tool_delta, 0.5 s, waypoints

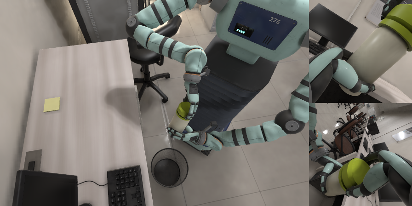R 132 641 319, -24 93 -26, 11 -24 -96, 65, tips 11 3 104, 18 81 105, 3 79 106. L 95 749 297, -71 1 70, 66 34 67, 58, tips 13 -6 104, 17 -83 106, 3 -70 105. Camera 1579, 1 88 48, 100 -1 0

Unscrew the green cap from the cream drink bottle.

R496500498499501378485t501535495i500486501m501486499 L500500500500500500485t502467493i500514502m500509498
